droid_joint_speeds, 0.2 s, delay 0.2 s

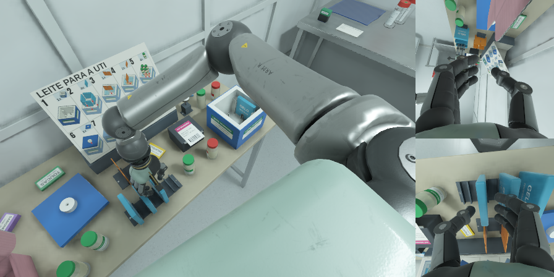R joints 86 12 -114 97 -66 -6 73, 450 -23 121, -1 0 -100, -20 98 0, 36, tips 0 -27 145, 23 26 146, 0 26 147, -23 26 147. L joints 43 103 -42 101 -60 47 -48, 442 462 410, 30 -65 -70, 91 42 0, 24, tips 0 21 145, 23 -20 146, 0 -20 146, -23 -20 146. Torso joints 920. Base. Camera 116 -34 786, 48 -30 -82, -53 -85 0

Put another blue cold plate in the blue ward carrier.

[0.00, -0.01, 0.00, -0.02, 0.00, 0.01, -0.01, 0.83, 0.000, 0.012, 0.000, 0.000, -0.009, 0.000, 0.000, -0.011, 0.000, 0.000, -0.011, 0.000, -0.01, -0.01, 0.01, -0.01, -0.01, 0.00, -0.01, 0.81, 0.000, 0.000, 0.000, 0.000, 0.000, 0.000, 0.000, 0.000, 0.000, 0.000, 0.000, 0.000, 0.000, 0.000, 0.000, 0.00]
